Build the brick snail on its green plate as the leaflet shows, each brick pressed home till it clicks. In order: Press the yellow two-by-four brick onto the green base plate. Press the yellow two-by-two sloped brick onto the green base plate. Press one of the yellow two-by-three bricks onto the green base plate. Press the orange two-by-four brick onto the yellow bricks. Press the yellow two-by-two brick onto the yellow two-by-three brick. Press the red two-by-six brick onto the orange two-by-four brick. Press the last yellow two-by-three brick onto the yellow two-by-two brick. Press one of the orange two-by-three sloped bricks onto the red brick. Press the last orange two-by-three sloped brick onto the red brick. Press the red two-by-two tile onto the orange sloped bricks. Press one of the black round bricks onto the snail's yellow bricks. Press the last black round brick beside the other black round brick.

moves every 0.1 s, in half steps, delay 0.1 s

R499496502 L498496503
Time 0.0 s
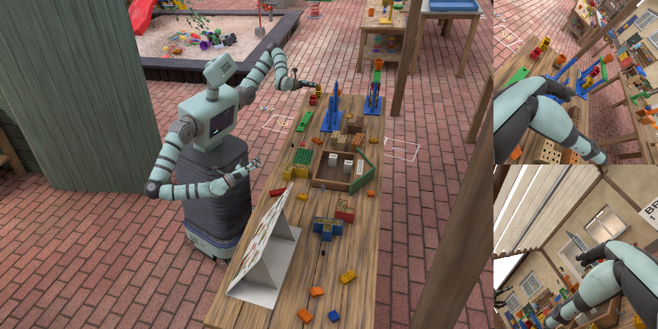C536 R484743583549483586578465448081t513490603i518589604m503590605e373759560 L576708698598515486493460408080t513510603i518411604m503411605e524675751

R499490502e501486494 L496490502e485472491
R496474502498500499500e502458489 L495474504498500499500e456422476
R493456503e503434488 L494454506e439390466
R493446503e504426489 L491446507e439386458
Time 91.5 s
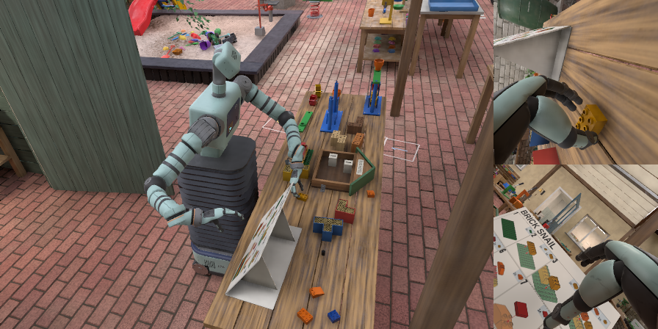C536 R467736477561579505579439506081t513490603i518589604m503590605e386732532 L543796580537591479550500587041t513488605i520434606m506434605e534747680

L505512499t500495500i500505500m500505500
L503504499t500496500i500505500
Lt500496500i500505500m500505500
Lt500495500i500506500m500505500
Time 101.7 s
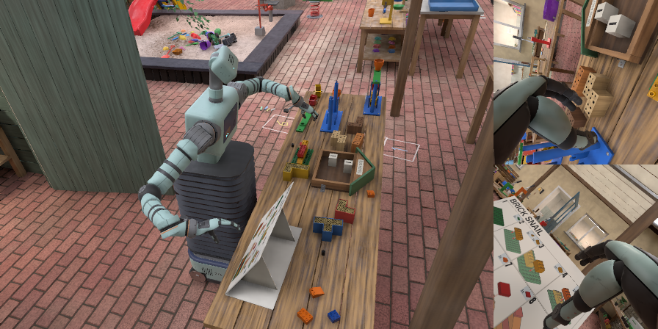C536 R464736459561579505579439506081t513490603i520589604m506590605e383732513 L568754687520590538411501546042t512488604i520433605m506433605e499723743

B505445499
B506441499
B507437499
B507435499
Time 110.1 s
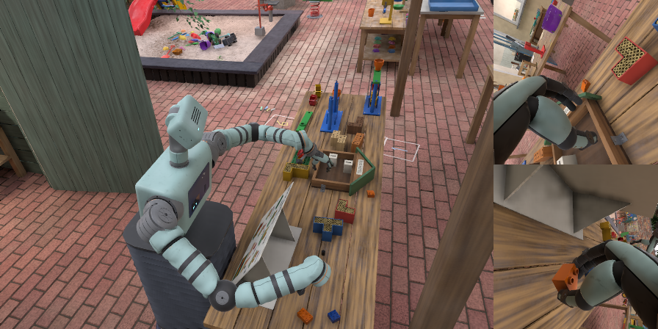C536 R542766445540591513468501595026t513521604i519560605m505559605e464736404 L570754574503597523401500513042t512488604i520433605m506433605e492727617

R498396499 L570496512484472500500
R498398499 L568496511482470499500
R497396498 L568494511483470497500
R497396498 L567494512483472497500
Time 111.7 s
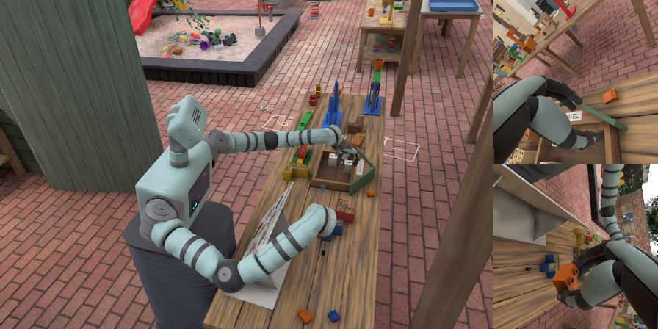C536 R542717445540591513468500595027t513520604i520560605m506560605e472707400 L598754579500600500404500473042t512488604i520433605m506433605e508727599

R496498495
R497498498 L497494498
hold
hold
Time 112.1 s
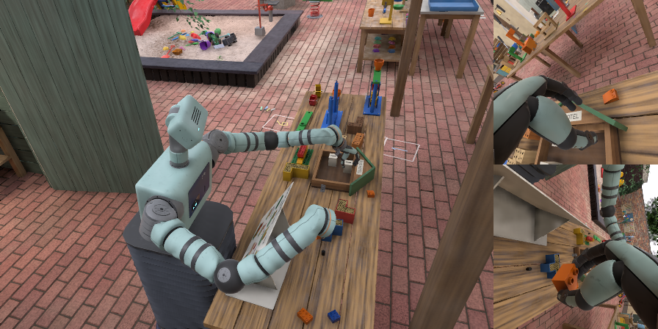C536 R542717444540591513468500595027t513520604i520560605m506560605e472707400 L598754578500600500404500473042t512488604i520433605m506433605e508727599

B500501499
B498507495
B494517488
B491527480
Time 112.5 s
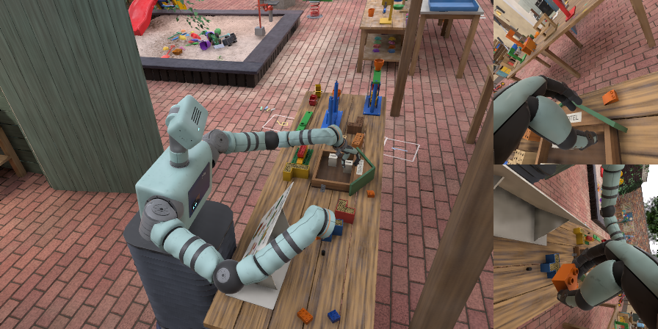C536 R540717444540591513470499595027t513520604i520560605m506560605e470707402 L599753577500600501403500475042t512488604i520433605m506433605e509727601

B489536474
B486545469
B484552464
B483557460
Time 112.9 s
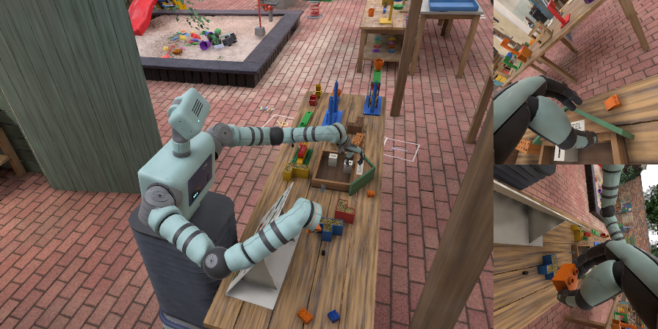C536 R534717454541591509479500598027t513520604i520560605m506560605e460707417 L606754581500600500401500484042t512488604i520433605m506433605e518727612

R499498502 B482560457
B482562455
B482563455
B482563456
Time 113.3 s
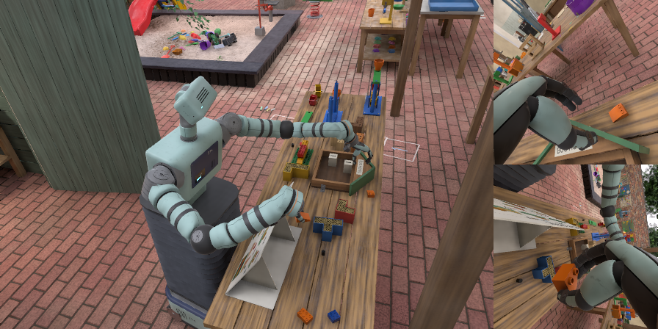C536 R527717466542591503493500600027t513520604i520560605m506560605e449707440 L615754582500600500400500498042t512488604i520433605m506433605e533727625

B482560458
B483555461
B485549465
L496494495500500500500 B487542470
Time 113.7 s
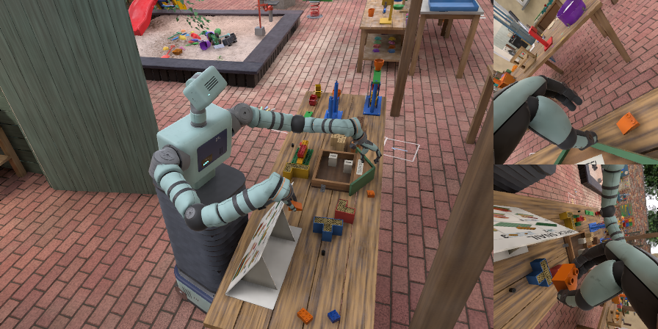C536 R523717479542591498505500600027t513520604i520560605m506560605e441707462 L624754584500600500401500510042t512488604i520433605m506433605e548727635

B490534476
B492525482
B495515489
hold
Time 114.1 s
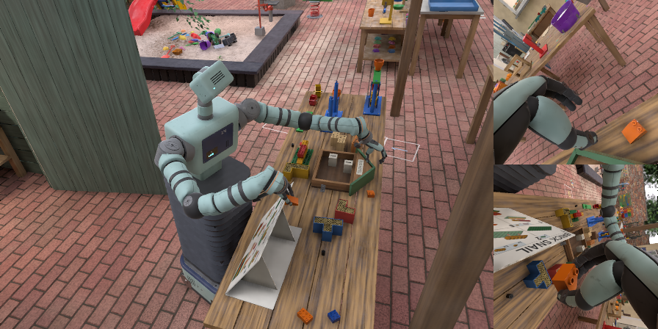C536 R521717485541591495511500599027t513520604i520560605m506560605e439707473 L629754583500600500401500516042t512488604i520433605m506433605e555727639

hold
hold
hold
hold
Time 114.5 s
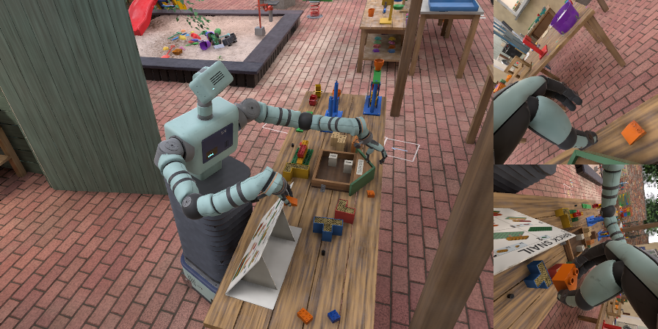C536 R521717484542591496511500599027t513520604i520560605m506560605e439707473 L628754582500600500401500516042t512488604i520433605m506433605e555727639

hold
hold
hold
hold
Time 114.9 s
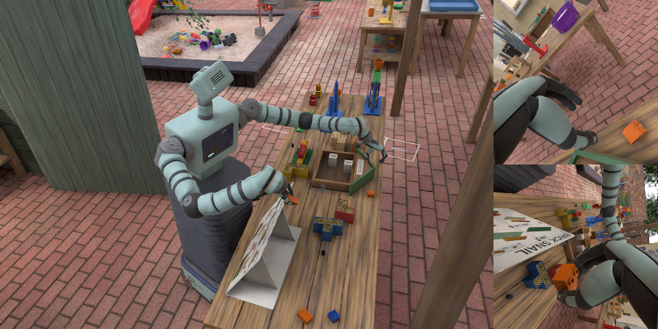C536 R521717485542591495511500599027t513520604i520560605m506560605e439707473 L629754583500600500401500516042t512488604i520433605m506433605e555727639

hold
L497520498
L498546496
L498566496
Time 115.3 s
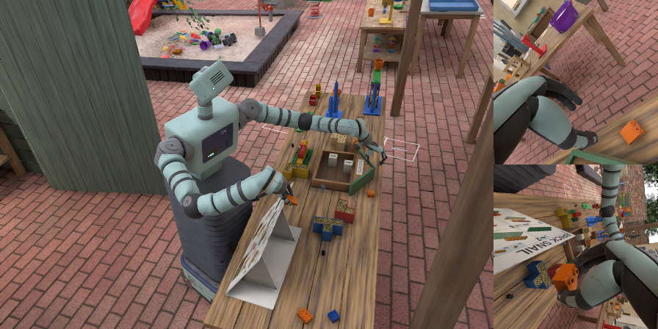C536 R521717485542591496511500599027t513520604i520560605m506560605e439707473 L629761582500600500401500516042t512488604i520433605m506433605e554729639

L497578493
L497582493
L496576495
Rt502514497m500492497 L498562496
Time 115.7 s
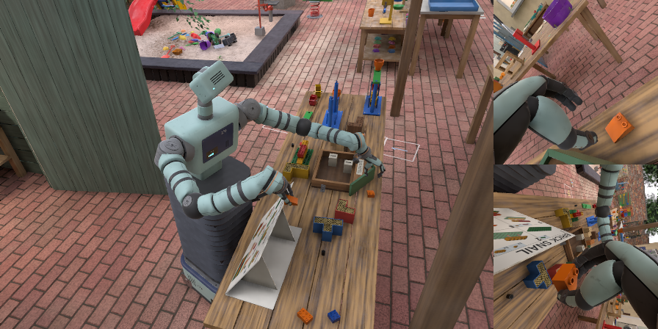C536 R521717485542591496511500599027t513520604i520560605m506560605e439707473 L629778581500600500401500516042t512488604i520433605m506433605e551736636

L497546498
L496522500
L497504501
hold
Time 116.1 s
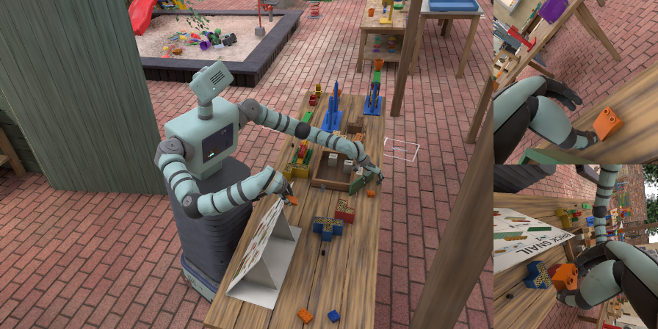C536 R521717485542591496511500599027t514520605i520560605m506559605e439707473 L629785581500600500401500516042t512488604i520433605m506433605e550738635

hold
L496516495
L496538491500502500500
L496542491
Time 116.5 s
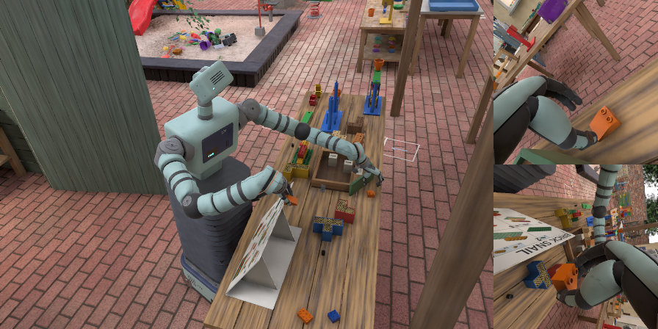C536 R521717485542591496511500599027t514520605i520560605m506559605e439707473 L629789580500600500401500516042t512488604i520433605m506433605e550740633

L497536493t500498500i500501500m500502500
L497530498t500494500i500502500m500501500
L497522501t500497500
L497512501t500495500i500505500m500506500
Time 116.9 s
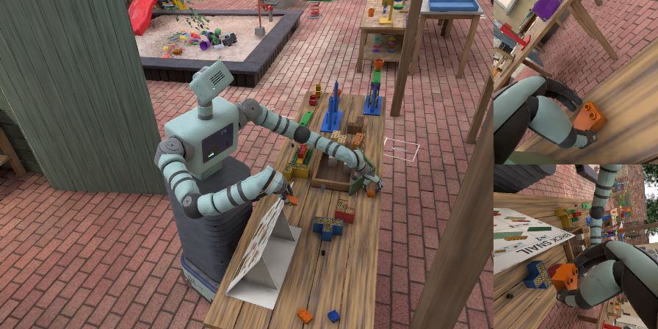C536 R521717485542591496511500599027t514520605i520560605m506559605e439707473 L629797579500600500401500517037t513485604i520435605m505434605e549742630

L497504501t500496500m500509500
L497500501t500496500i500504500m500504500
Lt500496500i500504500m500504500
Lt500501500i500504500m500499500
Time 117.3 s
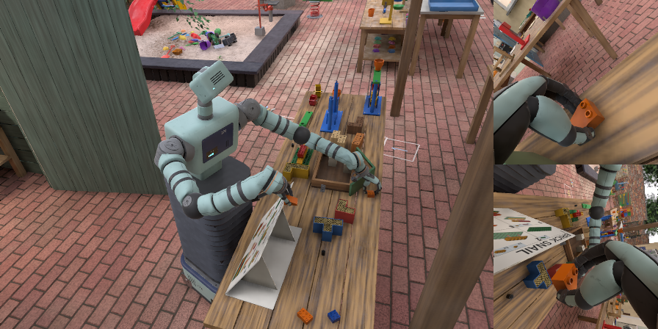C536 R521717485542591496511500599027t514520605i520560605m506559605e439707473 L629798579500600500401500517030t513482605i520439605m506440605e549742630

Lt500497499i500501500m500501500
Rt500515496i499494499 Lt501488497i499504499m500505498
Lt502479494i499507498m499509497
R493496500500502500500 L497490501t502479494i499509498m499510497
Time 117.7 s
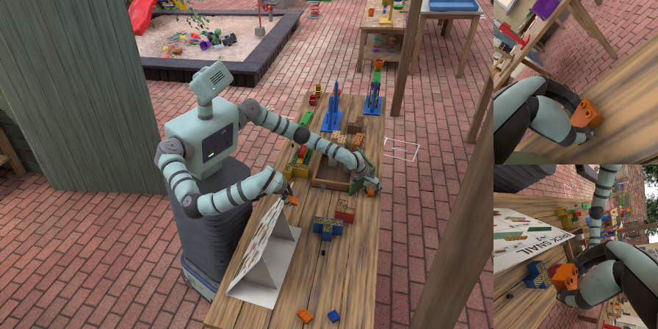C536 R521717485542591496511500599027t514520604i520560605m506559605e439707473 L629798579500600500401500517027t513480604i520440605m505440605e549742630

R473496491500510500500 L497468501i499510497m499510497
R449498481500520500500 L496442502i499511498
R428498473500530500500t500516496i499493499 L495416501m500510497
R418496469500534500500t501518495i499492499m499491497 L496400500
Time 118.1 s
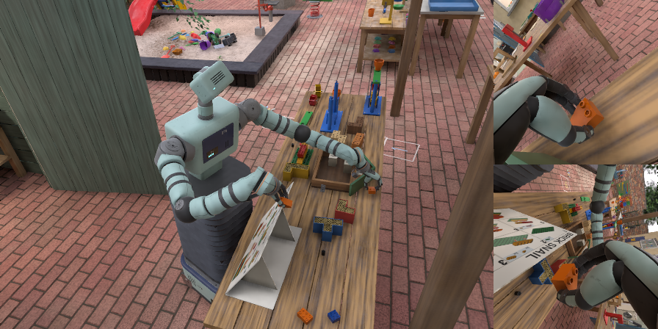C536 R512717481540591489525500597027t513520604i519560605m506559605e427710469 L629787579500600500401500517026t513480604i520441605m505441605e550739633

R416496466500534500500t501520494i499491498m499490497 L496394500e519464511
R417498467500534500500t501521493m499490496 L497392501
R423498470502534501500 L499392502
R434496474502528501500 L497392501
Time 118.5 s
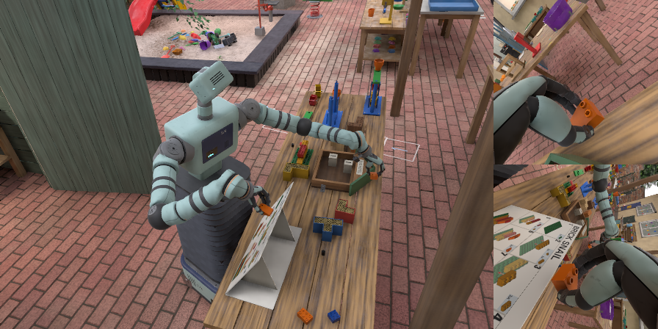C536 R494717473536591479550500587026t513521604i519560605m505559605e405710465 L628764579500600500401500517026t513480604i520441605m505441605e554732636

R461498483500516500500 L497392501
L497396501
Rt501517495i500492498m500491497 L499408502
Rt500513497i500493499m500492498 L500424500
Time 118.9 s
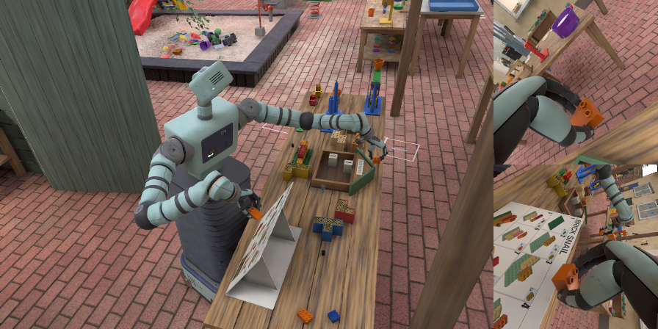C536 R489717471535591476556500583026t513521604i519560605m505559605e399710466 L628742579500600500401500517026t513480604i520441605m505441605e557723634

L499454502
R496496502 L496482502
Rt501515496
hold
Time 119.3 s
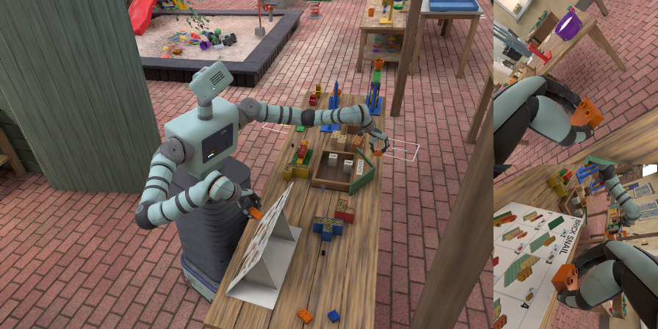C536 R489717471535591476556500583027t513520604i520559605m506559605e399710466 L628736579500600500401500517026t513480604i520441605m505441605e558720633

hold
hold
L499498502
L499498502
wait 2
B499502502
